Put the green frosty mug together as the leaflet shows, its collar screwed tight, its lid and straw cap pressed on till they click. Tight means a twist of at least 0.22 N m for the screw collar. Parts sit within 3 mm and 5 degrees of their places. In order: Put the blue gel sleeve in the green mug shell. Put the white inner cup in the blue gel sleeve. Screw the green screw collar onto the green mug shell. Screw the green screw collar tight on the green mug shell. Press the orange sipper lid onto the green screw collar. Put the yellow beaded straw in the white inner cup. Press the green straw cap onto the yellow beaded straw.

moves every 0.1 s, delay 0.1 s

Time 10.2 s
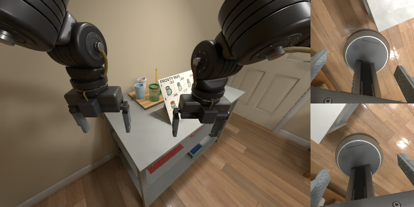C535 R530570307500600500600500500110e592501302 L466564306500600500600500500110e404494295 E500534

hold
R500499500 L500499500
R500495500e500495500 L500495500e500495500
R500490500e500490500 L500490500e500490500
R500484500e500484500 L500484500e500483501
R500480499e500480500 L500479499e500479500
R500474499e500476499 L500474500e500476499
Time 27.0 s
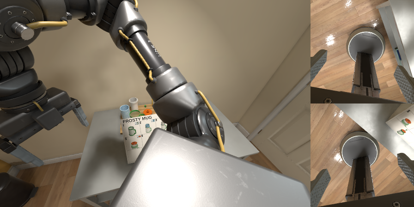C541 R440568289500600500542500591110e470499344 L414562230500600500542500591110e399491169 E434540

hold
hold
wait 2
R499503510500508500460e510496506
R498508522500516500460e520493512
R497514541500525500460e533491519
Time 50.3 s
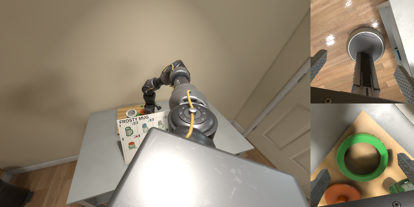C541 R492676410501600499463500407110e530564384 L414562229500600500540500592110e401491167 E433540

R501500499
hold
hold
R499507501
R499514501
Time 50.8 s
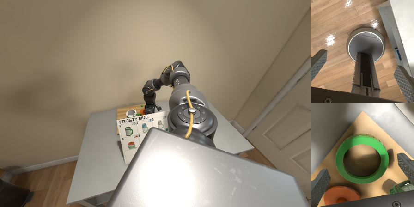C541 R492677410500600500463500407110e530565384 L414562229500600500540500592110e400491167 E433540

R499519500
R500519500
R500515500
R500510500500500500466
R500505499
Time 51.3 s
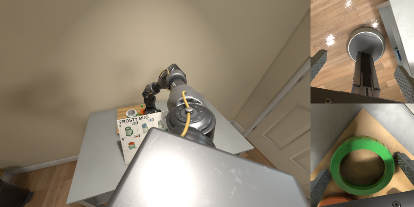C541 R492685410500600500463500407110e525569384 L414562229500600500540500592110e400491167 E433540

hold
hold
hold
hold
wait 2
R500489500500496500500
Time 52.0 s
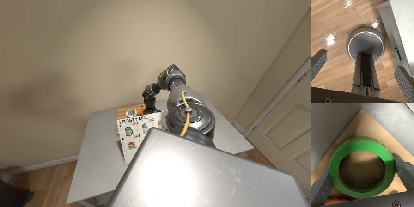C541 R491686410500600500463500407092e525570384 L414562229500600500540500592110e400491167 E433540

R500476500500490500500
R498458500500480500500
R497445498500471500500
R491435497500460500500
R484433495500453500500
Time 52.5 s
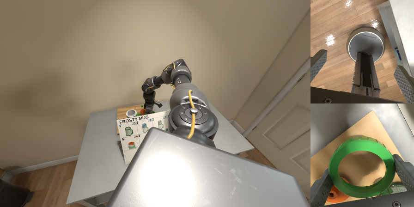C541 R491669410500600500491500400092e531563384 L414562229500600500540500592110e400491167 E433540

R471437493500448499500
R460444489500446499500
R446457486500448499500
R439472484499453499500
R438492484499462499500
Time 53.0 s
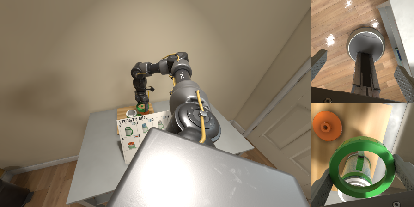C541 R474643406499600500567501426092e530554385 L414561229500600500540500592110e400491167 E433540

R446509486500473500500
R465519491500485500500
R482520495
R496513499
hold
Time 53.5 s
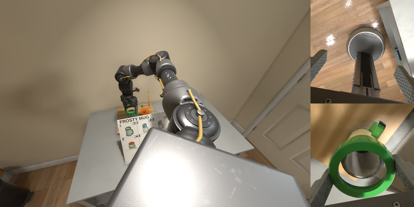C541 R456648401501600500588499452092e509553384 L414562229500600500540500592110e401491167 E433540

hold
hold
hold
hold
hold
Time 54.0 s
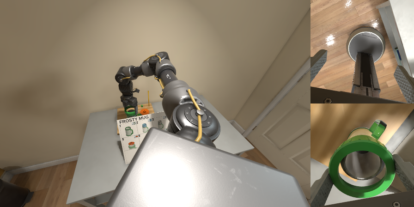C541 R455649401500600500588500452092e508554384 L414562229500600500540500592110e401491167 E433540

R500502499
R500504498
R500506498
R500506499
R500506500
